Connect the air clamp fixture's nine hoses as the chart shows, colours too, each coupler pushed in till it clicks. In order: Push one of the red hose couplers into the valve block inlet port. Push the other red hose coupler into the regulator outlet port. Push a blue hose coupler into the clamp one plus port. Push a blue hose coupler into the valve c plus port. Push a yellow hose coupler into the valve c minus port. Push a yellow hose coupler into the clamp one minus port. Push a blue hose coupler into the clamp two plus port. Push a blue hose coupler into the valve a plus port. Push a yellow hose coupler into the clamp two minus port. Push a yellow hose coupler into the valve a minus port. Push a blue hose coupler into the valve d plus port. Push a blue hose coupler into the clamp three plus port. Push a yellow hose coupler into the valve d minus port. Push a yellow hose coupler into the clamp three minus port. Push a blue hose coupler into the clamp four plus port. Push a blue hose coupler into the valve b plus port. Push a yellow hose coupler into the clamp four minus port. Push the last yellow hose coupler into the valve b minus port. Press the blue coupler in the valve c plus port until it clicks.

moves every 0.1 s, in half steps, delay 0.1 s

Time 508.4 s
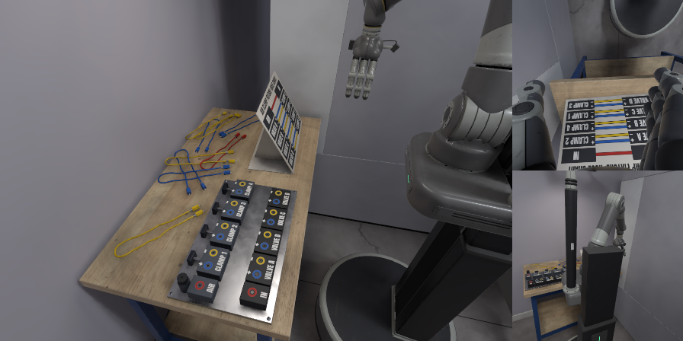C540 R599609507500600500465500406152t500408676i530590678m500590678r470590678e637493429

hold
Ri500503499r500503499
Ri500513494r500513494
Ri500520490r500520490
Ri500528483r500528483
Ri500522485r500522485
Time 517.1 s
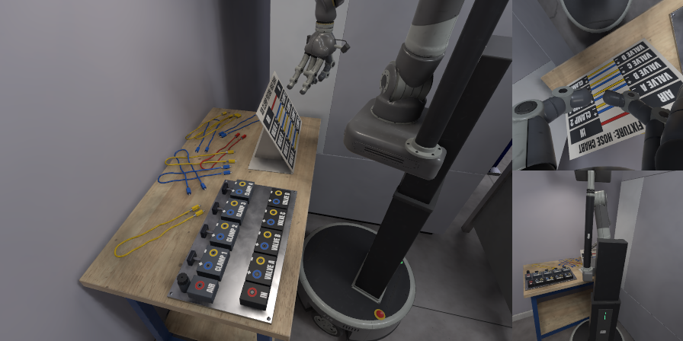C540 R554604501500600500428500430014t500480658i530622659m500517660r470622659e603490428

B503500578
B503500575
B504500571
B504500566
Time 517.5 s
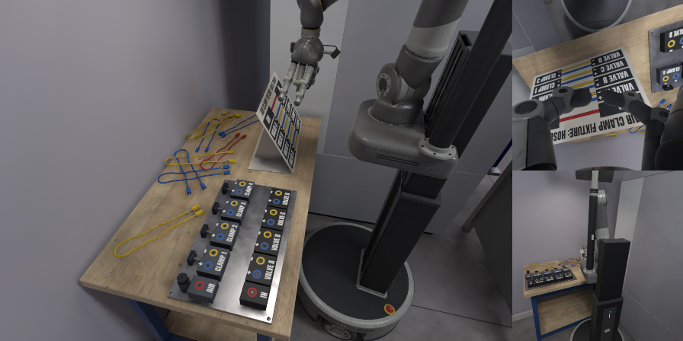C540 R541604483500600500447500415014t500480658i530622659m500517660r470622659e606490424

B503500561
R501500502 B502500555
B502500548
B502500542
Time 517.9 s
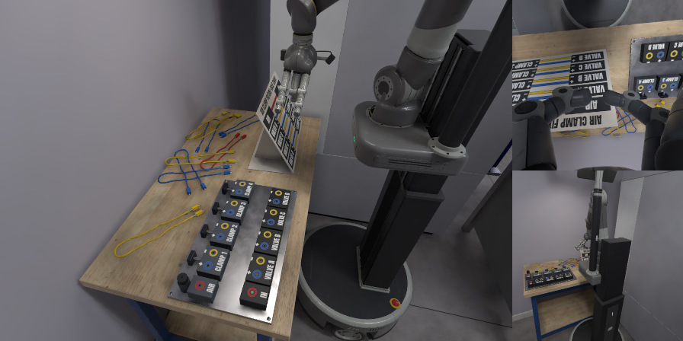C540 R533604468500600500464500407014t500480658i530622659m500517660r470622659e608490422

B502500535
B502500527
B501500518
B501500510
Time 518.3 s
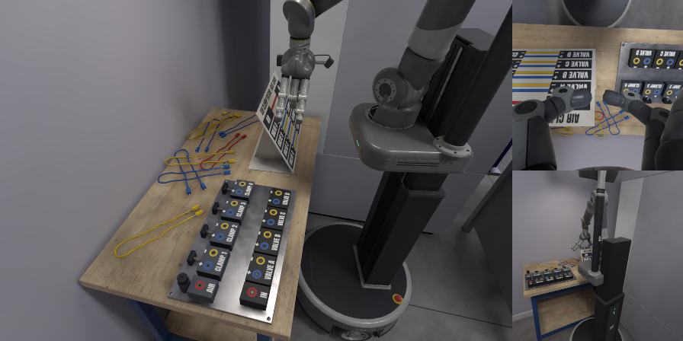C540 R530604459500600500474500404014t500480658i530622659m500517660r470622659e610490421

R501500502
hold
hold
hold
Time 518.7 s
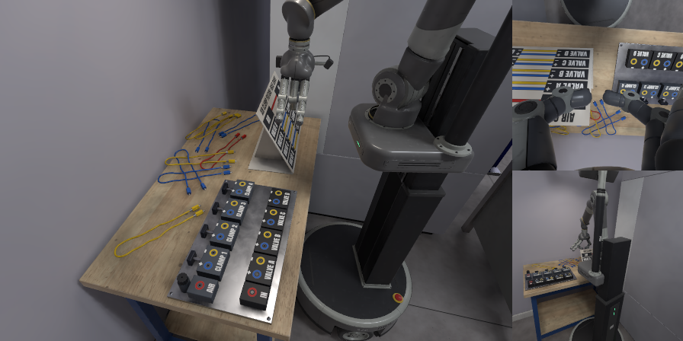C540 R529604457500600500476500403014t500480658i530622659m500517660r470622659e610490421

R490476501499502503500
R476450504496506506500e510498511
R460430507492510507500e507494533
R443426513490512508500
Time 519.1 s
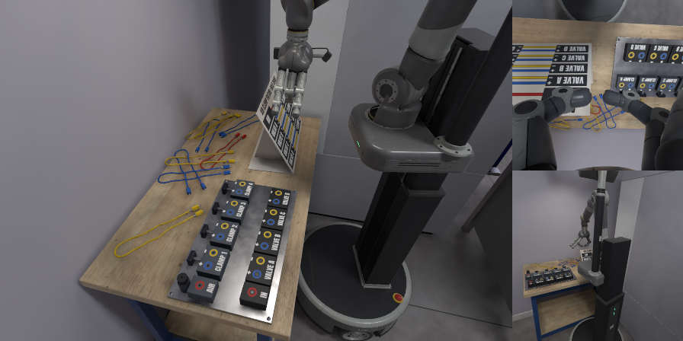C540 R526596457497600498473497404014t500480658i530622659m500517660r470622659e611489421

R424438518490514508500
R409454519490514508500
R398472518489514506500
R393488520491514505500
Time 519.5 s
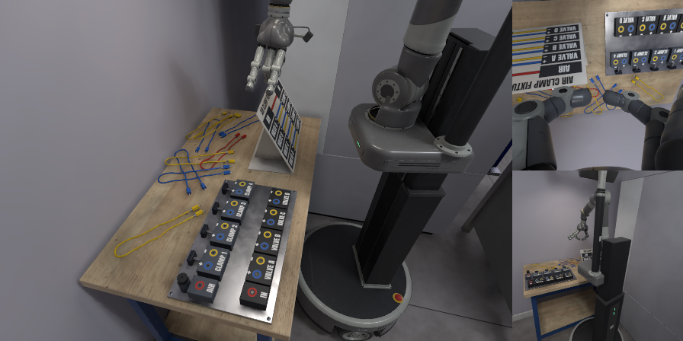C540 R508584461491599491464489407014t500480658i530622659m500517660r470622659e605487432

R388498519491516505500
R388500519493516504500
R388500519493516504500
R388500519493516504500
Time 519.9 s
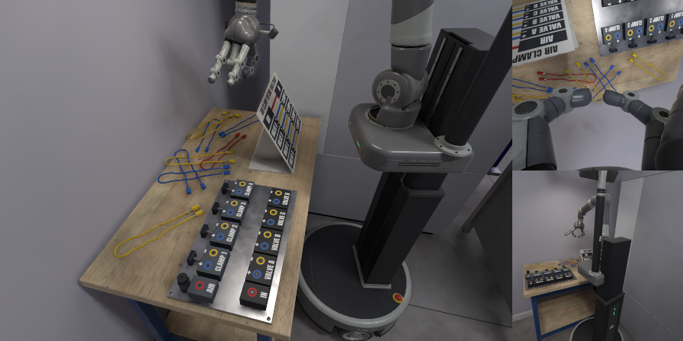C540 R487583465488598487455483413014t500480658i530622659m500517660r470622659e588488453

R388502519495516504500
R390508519496516501500
R396522517498518501500
R406540516498520501500
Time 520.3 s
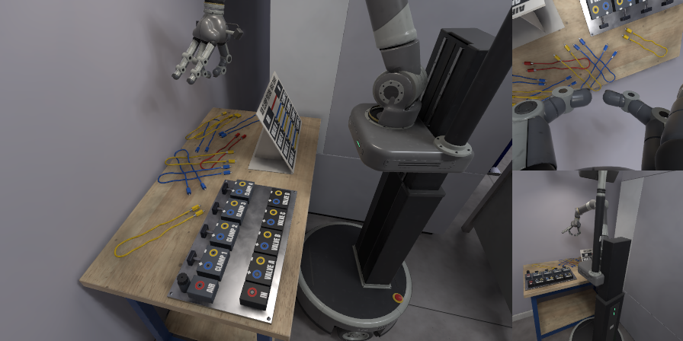C540 R460584470487598484443479421014t500480658i530622659m500517660r470622659e568497468

R427564510500518500500e434548529
R449586507502518499500
R468602505502518499500
R481610500502516499500
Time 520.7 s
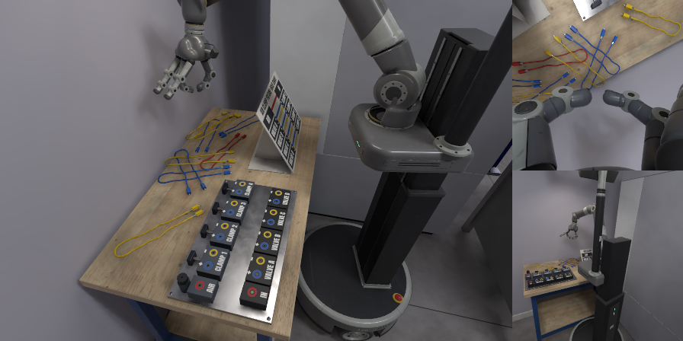C540 R445600472487598486431481430014t500480658i530622659m500517660r470622659e552508475

R487614500504514499500
R487614500506514500500
R487614500506514500500
R489614499508514497500
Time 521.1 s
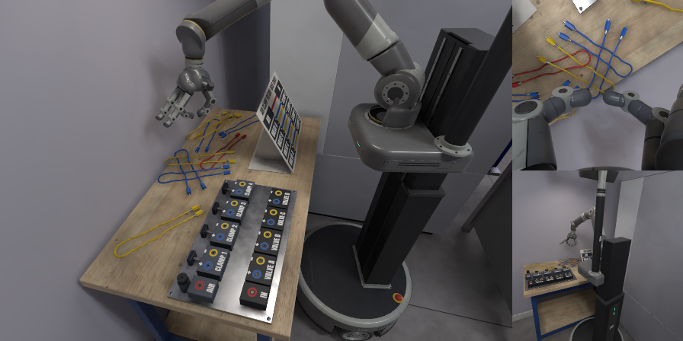C540 R442625473488599491423484438014t500480658i530622659m500517660r470622659e542516476

R489612499508512499500
R487612500510510499500
R489612499510510499500
R489608499511510501500
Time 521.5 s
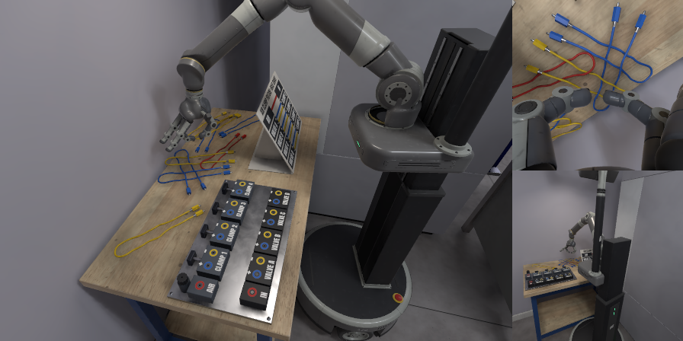C540 R439650473490599498418490444014t500480658i530622659m500517660r470622659e531527474

R494594500509508501500
R496576499507504502500
R497552499
R499530498
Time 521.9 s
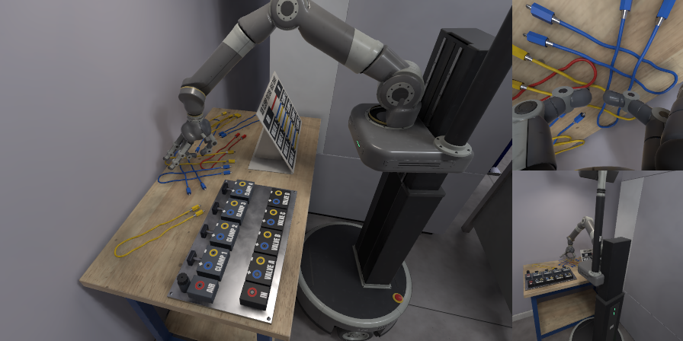C540 R438669473490599504415494448014t500480658i530622659m500517660r470622659e523538470

R502512499
hold
hold
hold
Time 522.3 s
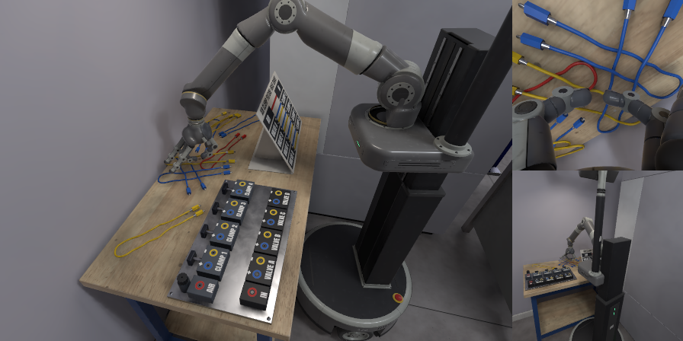C540 R438671473490599504415493448014t500480658i530622659m500517660r470622659e521540470

R500518500499502503500
R500534500497502503500
R502540499497500503500
R499536498
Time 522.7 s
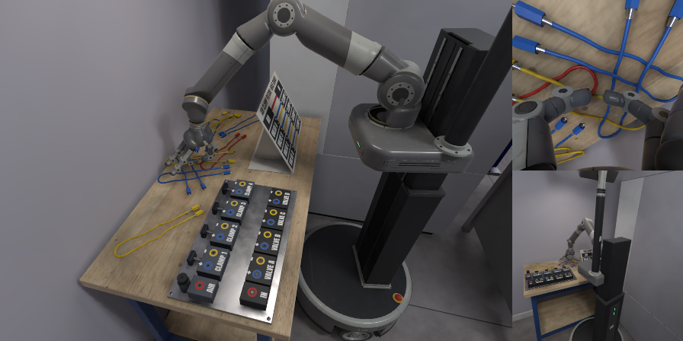C540 R437676473488599503415491449014t500480658i530622659m500517660r470622659e521542471

R499530498499500503500
R500524500
R501516502
R500508500
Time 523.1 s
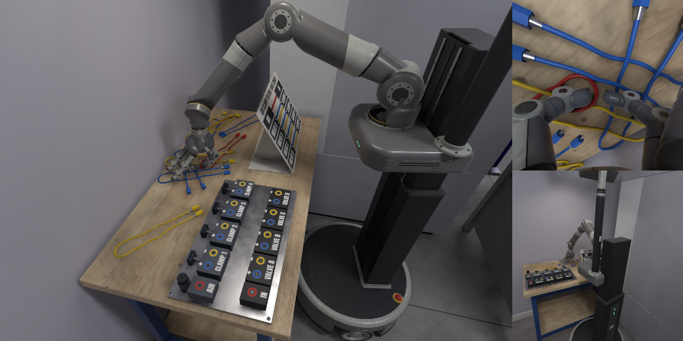C540 R437682473487599502415490449014t500480658i530622659m500517660r470622659e519546472

R501504497
hold
Rt500501500
hold
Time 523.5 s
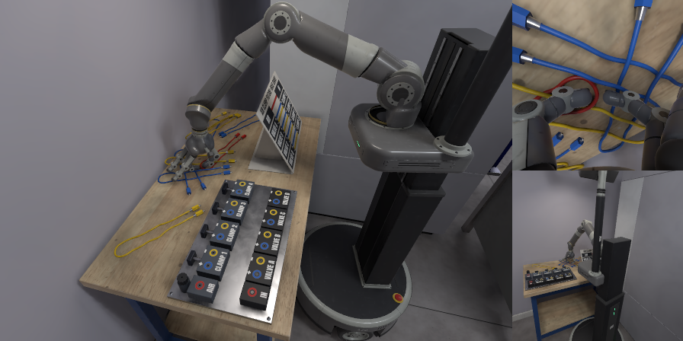C540 R437683473487599502415490449014t500480658i530622659m500517660r470622659e518547472

Rt500505500i500502498m500496500r500502498
Rt500505500m500495500
Rm500495500
Rt500504500i500503497m500495500r500503497
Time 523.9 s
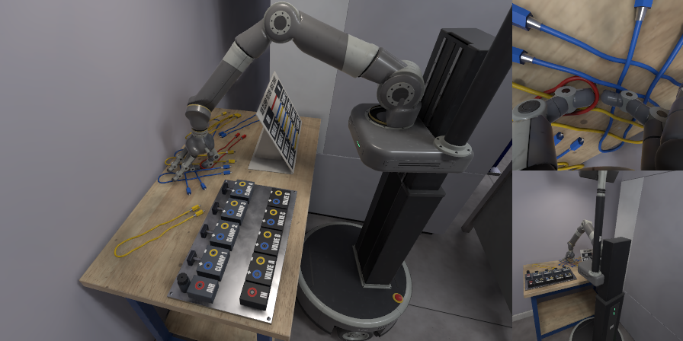C540 R438683473487599502415490449007t500484658i530621660m500514660r470621660e519547472

Rt500504500m500495500
Rt500504500m500494500
Rt500502499m500497499
Rt500507496i500502498m500488493r500502498
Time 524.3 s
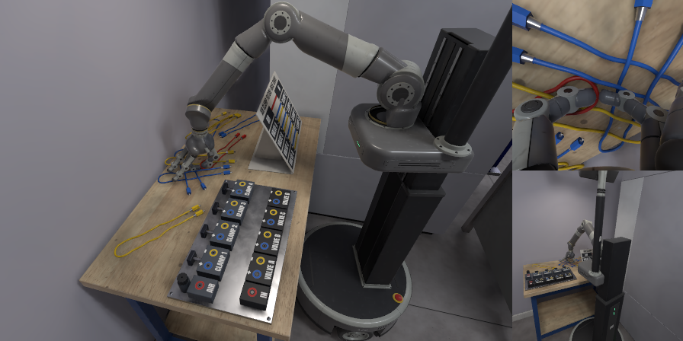C540 R438683473487599502415490449003t500486659i530621660m500512662r470621660e519547472

Rt500513491i500499501m500478485r500499501
Rt500518488i500495504m500471479r500495504
Ri500493505m500473481r500493505
Ri500492506r500492506
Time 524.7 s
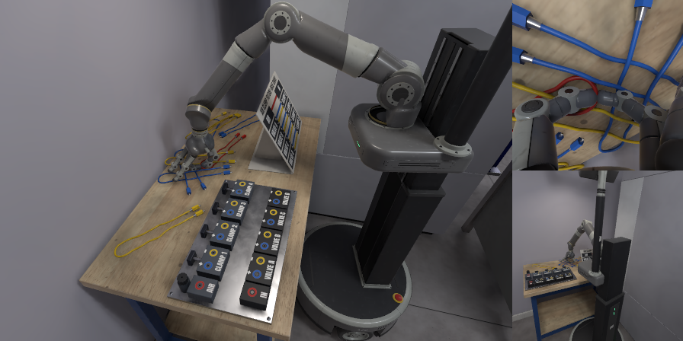C540 R438683473487599502415490449000t500488657i530617664m500507659r470617664e519547472

Rt500516490i500492505r500492505
Ri500492505r500492505
Ri500493504r500493504
Ri500492505r500492504
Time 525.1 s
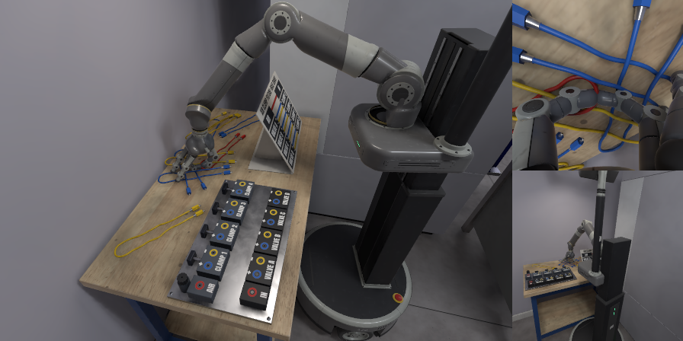C540 R437683473487599502415489449000t500489657i530608669m500507659r470607670e519547472

Ri500492505r500493504
R503494501r500493504
R503488501i500495503r500493503
R506474500r500496502
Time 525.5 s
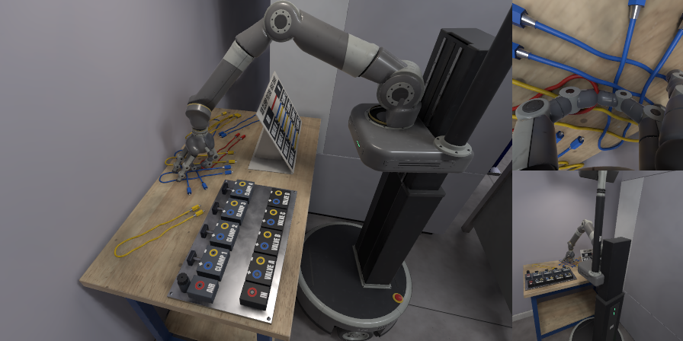C540 R438682473486599502415489449000t500489657i530603673m500507659r470600674e519546472

R511462496i500498501r500497501
R521450493r500498501
R527444493e528448503
R533440493i500499500e535444505
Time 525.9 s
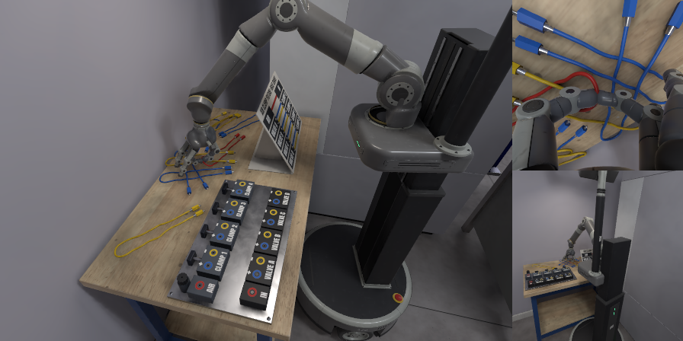C540 R441673472486599502415489449000t500489657i530601674m500507659r470596676e522539471

R540440495
R547436494i500498501
R554432496i500497501
R560432496
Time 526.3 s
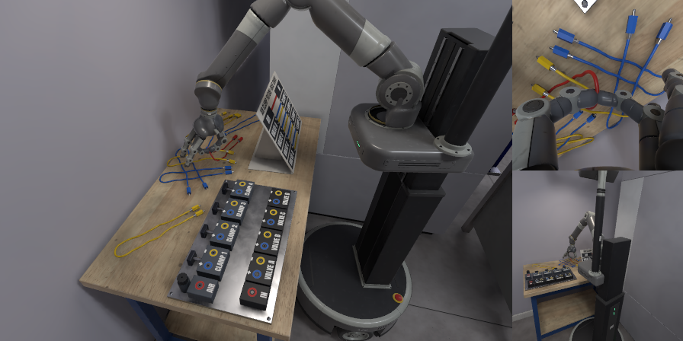C540 R451659470486599502415489449000t500489657i530599675m500507659r470595676e531525472

R560432496i500497501
R554432505499498496500i500498501
R547434513499494496500
R536434530498488494500
